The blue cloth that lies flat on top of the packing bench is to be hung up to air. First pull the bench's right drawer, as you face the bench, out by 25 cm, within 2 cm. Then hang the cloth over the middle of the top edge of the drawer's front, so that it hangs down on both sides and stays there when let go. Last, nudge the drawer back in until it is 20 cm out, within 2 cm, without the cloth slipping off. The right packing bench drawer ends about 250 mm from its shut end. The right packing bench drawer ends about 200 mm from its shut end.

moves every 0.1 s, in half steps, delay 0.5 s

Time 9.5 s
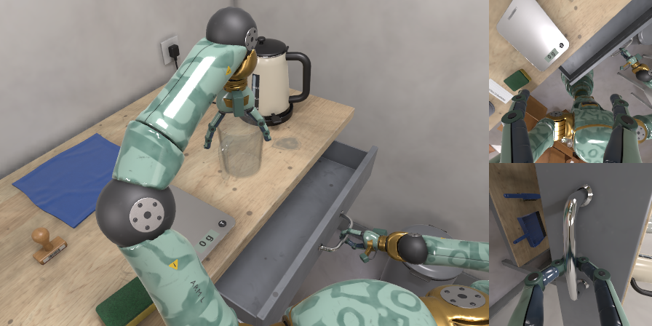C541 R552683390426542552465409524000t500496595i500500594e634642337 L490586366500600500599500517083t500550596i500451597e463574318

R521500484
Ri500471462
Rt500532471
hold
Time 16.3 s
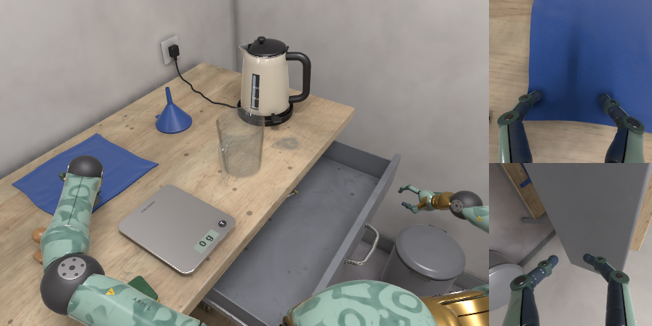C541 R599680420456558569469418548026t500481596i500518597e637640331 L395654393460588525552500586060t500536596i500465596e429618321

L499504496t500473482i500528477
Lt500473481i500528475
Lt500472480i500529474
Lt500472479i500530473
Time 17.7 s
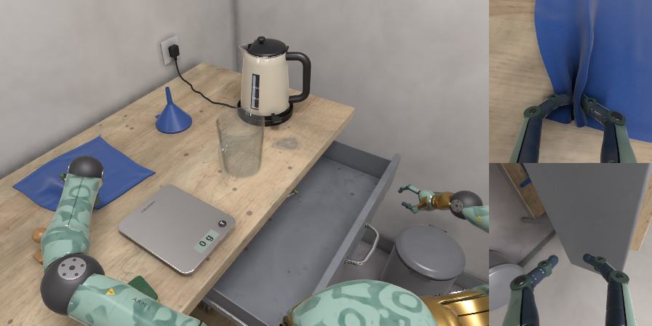C541 R599680420456557569469418548026t500481596i500518597e637640331 L395654393460588525552499586002t500510594i500497591e428618321

L503416514517530515500
L503414514517532515500
L505414513517532513500
L508416513517532513500
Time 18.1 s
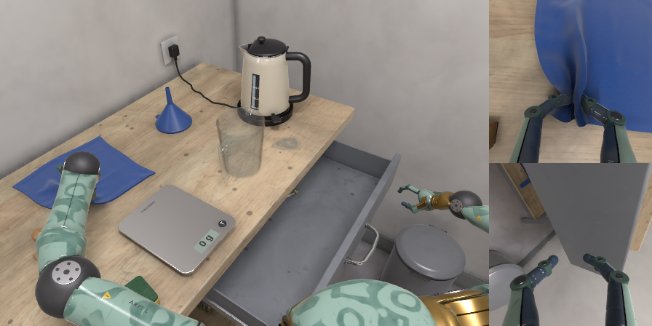C541 R599679420456558569469418548026t500481596i500518597e637640331 L395647395459585533560498580002t500511594i500498591e428617319

L512418512517534513500
L518420507516534511500
L525420503516534509500i500528472
L533424500516534507500
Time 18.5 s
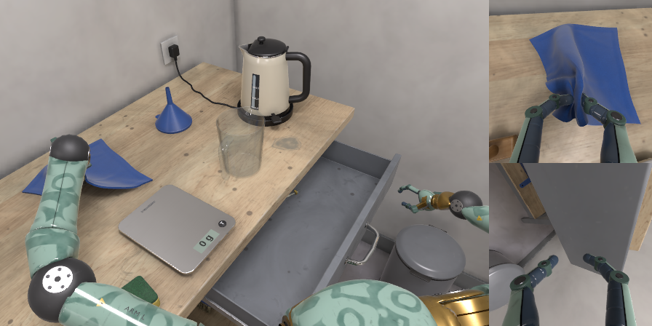C541 R599679420456558569469418548026t500481596i500518597e637640331 L396630399460575552577496564002t500511595i500498591e428614317

L540428497514536508500i500528473e507476497
L548430493513536506500e507478497
L555432490513536504500i500527474
L564438486511536502500
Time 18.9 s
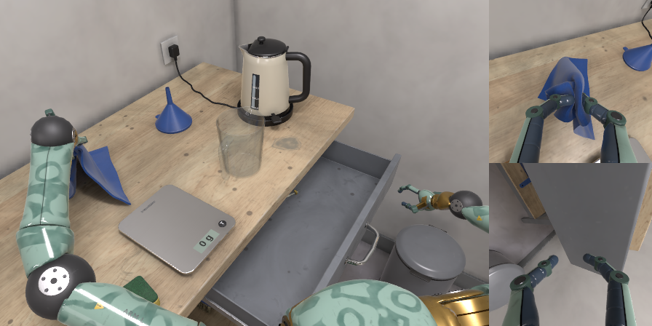C541 R599679420456558569469418548026t500481596i500518597e637640331 L399612401469565569590497543001t500512595i500499590e429611316

L572440482509538502500
L576442480508538500500t500469475i500527475
L578446479508538500500i500526476
L578448479506536501500
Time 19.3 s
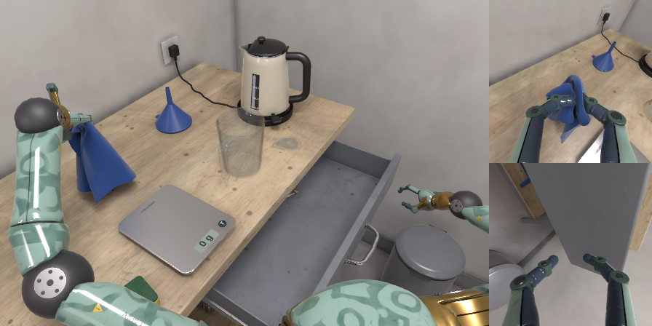C541 R599680420456558569469418548026t500481596i500518597e637640331 L408597401486556582598498518001t500512595i500500590e430607315

L574450480506534501500i500526477
L560460483506528499500
L542470486504522499500i500525478
L523484492502512500500
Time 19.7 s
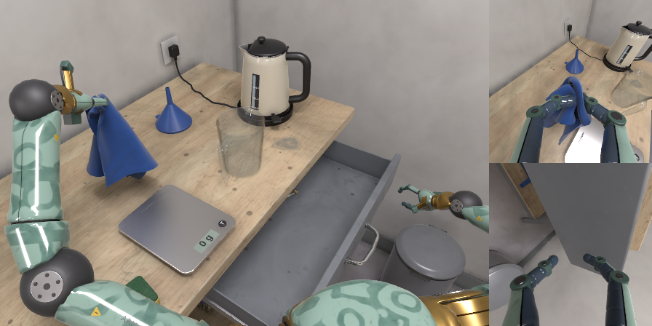C541 R599679420456558569469418548026t500481596i500518597e637640331 L424584398508550586600499491001t500513596i500501589e431604314

Li500525479
hold
hold
hold
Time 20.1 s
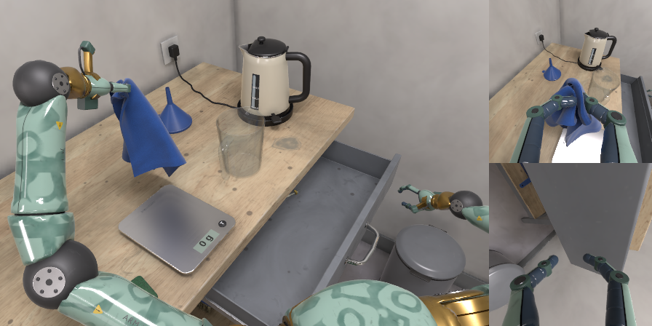C541 R599680420456558569469418548026t500481596i500518597e637640331 L438575395528546584595500469000t500513596i500502588e433601315

hold
hold
hold
hold
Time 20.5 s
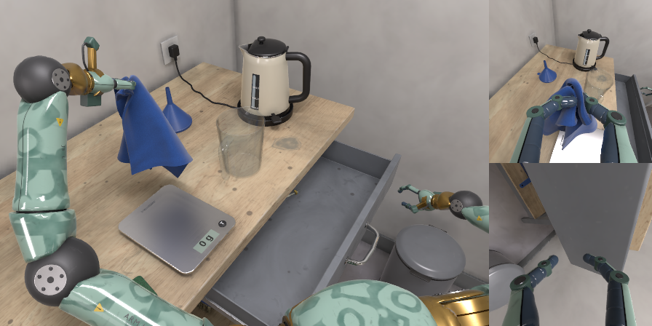C541 R599680420456558569469418548026t500481596i500518597e637640331 L440574394531546583594500466000t500513596i500502588e433600315

L499498496
hold
hold
hold
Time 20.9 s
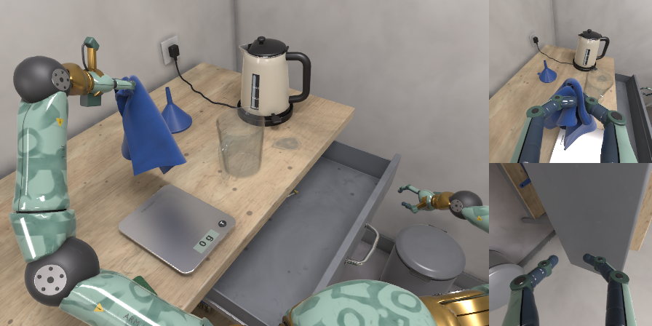C541 R599680420456558569469418548026t500481596i500518597e637640331 L440574394530546583594500466000t500513596i500502588e433600315

hold
hold
hold
L504500497
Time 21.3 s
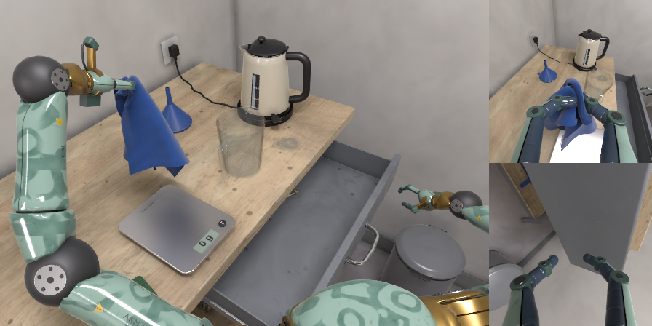C541 R599680420456558569469418548026t500481596i500518597e637640331 L440574394530546583594500466000t500513596i500502588e433600315

L517500495500504500500
L537500489502510500500
L564500482502514500500
L585500478502518500500e496500489
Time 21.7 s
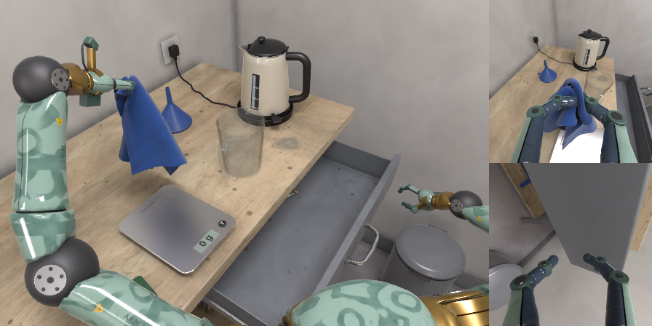C541 R599680420456558569469418548026t500481596i500518597e637640331 L440574394530546583594500466000t500513596i500502588e433600315

L599500475504522499500
L607502472504524497500
L609502471502524498500i500524480
L609502473502524500500
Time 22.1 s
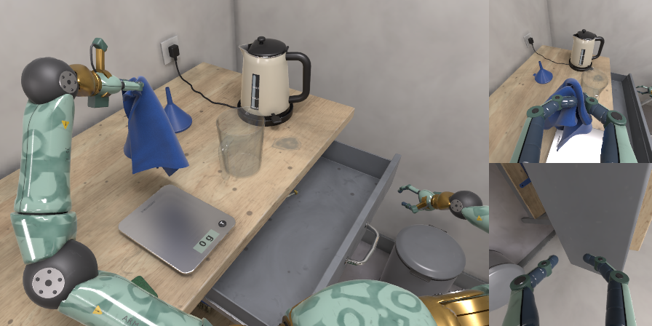C541 R599680420456558569469418548026t500481596i500518597e637640331 L446574393534545582592500462000t500513596i500502588e433601315

L611504475504524499500i500524481e512486510
L609506475504522497500
L609508473502522498500i500523482
L609512475502524498500
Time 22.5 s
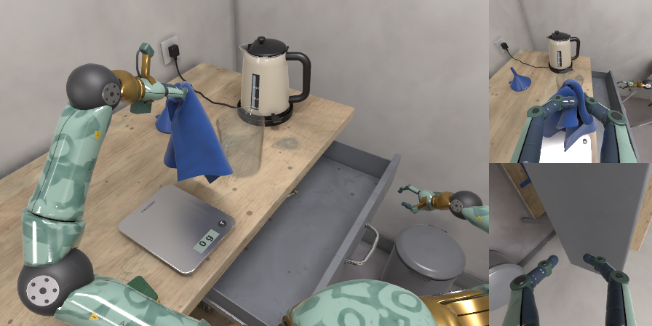C541 R599680420456558569469418548026t500481596i500518597e637640331 L467575388547543577585500448000t500513596i500502587e432601313

L608516478504524497500
L608518480503524495500i500523483e526482530
L608522482503524495500
L607524482504522497500
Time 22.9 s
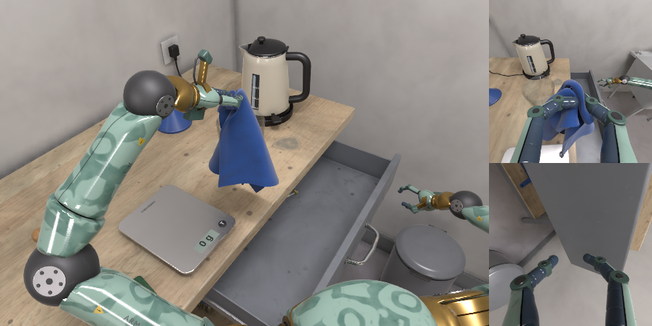C541 R599680420456558569469418548026t500481596i500518597e637640331 L491576383560541569576500435000t500513596i500503586e434598315

L605528482504522497500i500522484
L605528482503524495500
L607530482501524496500e553480543
L607530482501522496500
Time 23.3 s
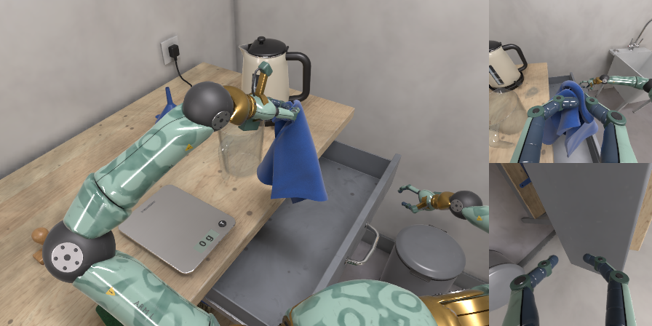C541 R599680420456558569469418548026t500481596i500518597e637640331 L515580378572539558563500422000t500513596i500503586e439595320

L605530482503522495500i500521485
L601534485503522495500
L592550489503520495500i500521486
L577566489504516497500
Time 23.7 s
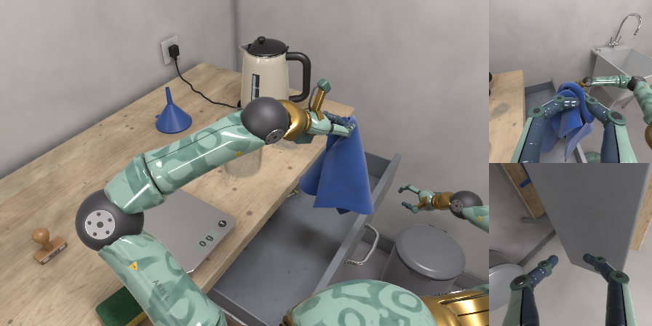C541 R599680420456558569469418548026t500481596i500518597e637640331 L538586375581536546549500413000t500513596i500504585e447591329

L557580491502512498500
L539592493500508498500i500520487e573444466
L518598497e593428442
L502598500e587458463
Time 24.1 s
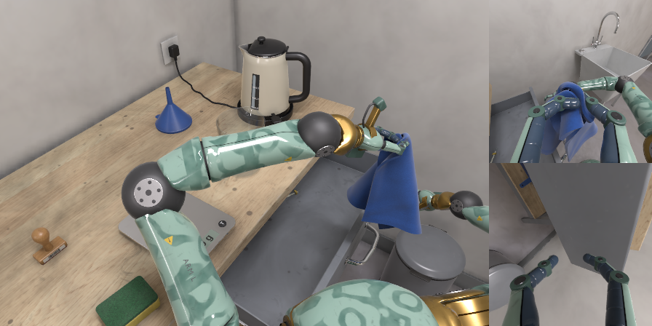C541 R599680420456558569469418548026t500481596i500518597e637640331 L561593372589533533535500406000t500513596i500504584e461587338

L496596509t500468474
L490594514500496502500
L472578522497492507500
L451556532494486511500
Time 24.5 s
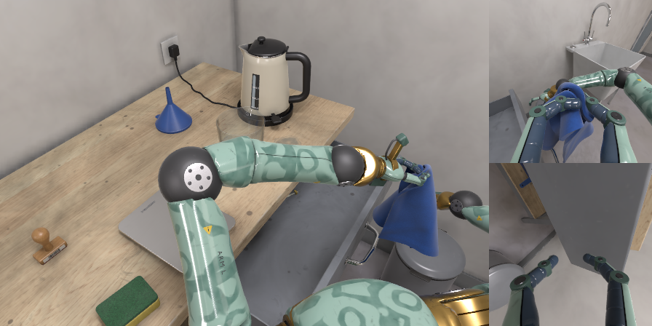C541 R599680420456558569469418548026t500481596i500518597e637640331 L572612371591532525527500404000t500513596i500506584e475581338

L435532543493482516500
L428514548493480518500e460506503
L426506549494480520500i500520486e448508504
L426504549492480520500t500467474e437518510
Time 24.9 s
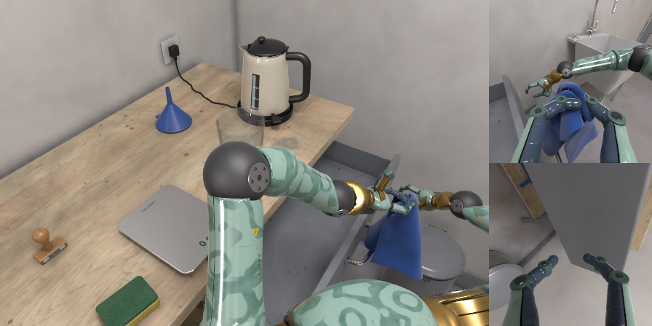C541 R599680420456558569469418548026t500481596i500518597e637640331 L571632374590533527529500404000t500513596i500506584e490577335

L429510546491480518500e430532519
L433518543491480518500e426548528
L440528538491484516500t500467473i500520485e437552530
L445534535491484516500e456548527
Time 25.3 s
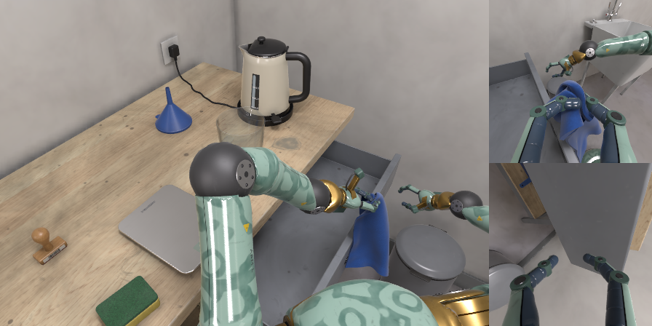C541 R599680420456558569469418548026t500481596i500518597e637640331 L559639382583543535539499408000t500513596i500506585e485579337

L455540529490486514500i500521484
L458542526492486514500
L466536523492488512500
L474526515493492507500
